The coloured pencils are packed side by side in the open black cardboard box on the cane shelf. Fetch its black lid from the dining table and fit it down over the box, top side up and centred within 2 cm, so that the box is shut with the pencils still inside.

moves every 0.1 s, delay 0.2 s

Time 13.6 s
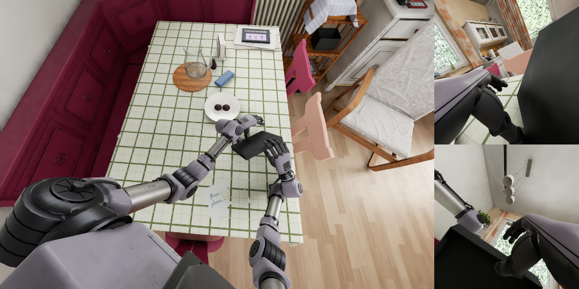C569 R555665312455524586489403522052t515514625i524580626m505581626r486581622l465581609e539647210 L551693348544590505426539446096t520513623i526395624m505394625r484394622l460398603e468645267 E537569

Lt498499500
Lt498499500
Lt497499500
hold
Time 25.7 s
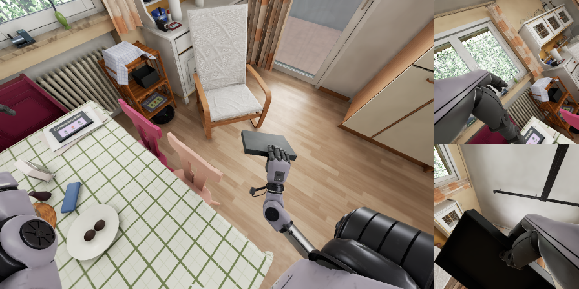C560 R554639324508518598501402518000t515538624i521550625m505549625r489548621l471552609e596640210 L342578338479582553534557425096t515512623i526395624m505394625r484394622l460398603e418573245 E463560

B551446539
B551446540
B553444541
B554443542
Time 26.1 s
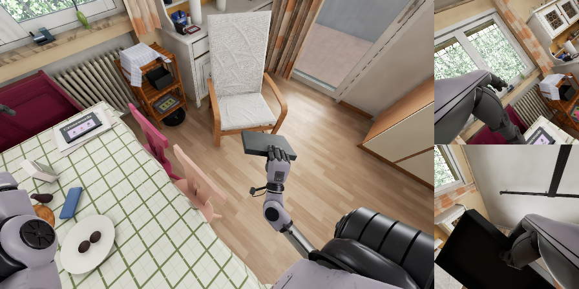C560 R554639324508518598501402518000t515538623i521550625m505549625r489548621l471552609e596640210 L342578338479582553534557425096t515512623i526395624m505394625r484394622l460398603e418573244 E463560

B554443542
B554443542
B555443543
B554444542
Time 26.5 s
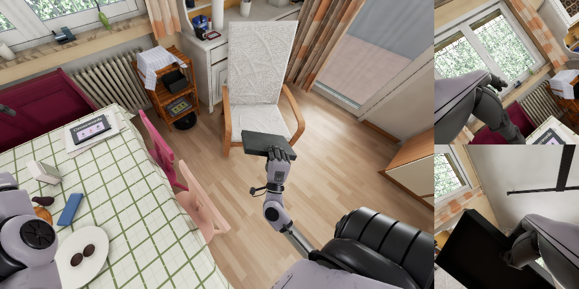C560 R554639324508518598501402518000t515538623i521550625m505549625r489548621l471552609e596640211 L342578338479582553534557425096t515512623i526395624m505394625r484394622l460398603e418573245 E463560

B555442543
B555441543
B555442542
B555442543
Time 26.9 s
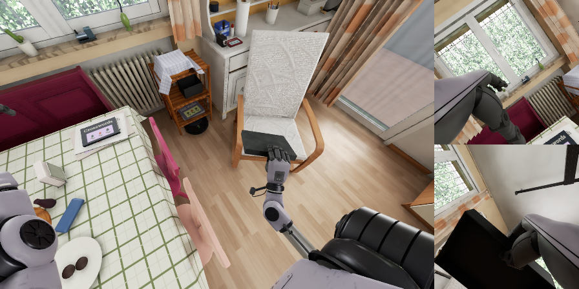C560 R554639324508518598501402518000t515538623i521550625m505549625r489548621l471552609e596640210 L342578338479582553534557426096t515512623i526395624m505394625r484394622l460398603e418574244 E463560

B554444542
B553445541
B553445540
B553444541
